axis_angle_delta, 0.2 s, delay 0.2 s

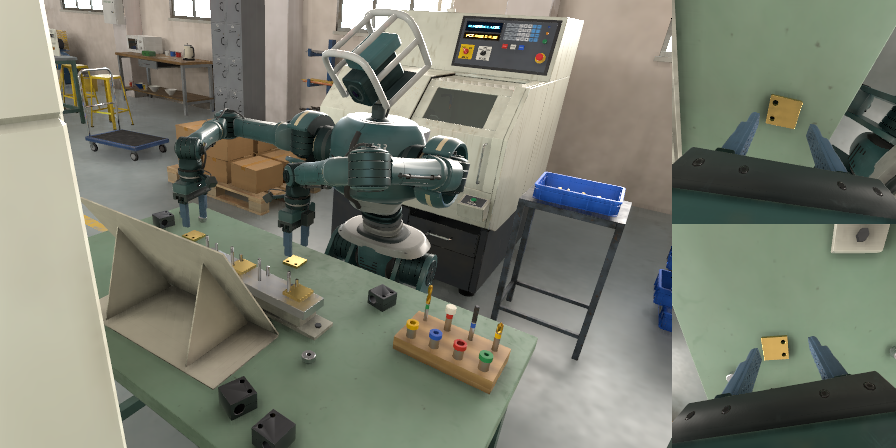R 346 -400 79, 0 0 -100, 97 22 0, 66. L 249 -96 52, 0 1 -100, -100 -8 0, 66. Base. Camera 1121 612 631, -76 -51 -41, -57 82 6

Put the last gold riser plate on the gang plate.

right position: -1.1 -3.1 -2.4; rotation: -0.03 0.01 -1.00 8.6
left position: 0.1 0.0 0.0; rotation: -0.23 0.18 -0.96 0.1
base: 0.0 0.0 0.0
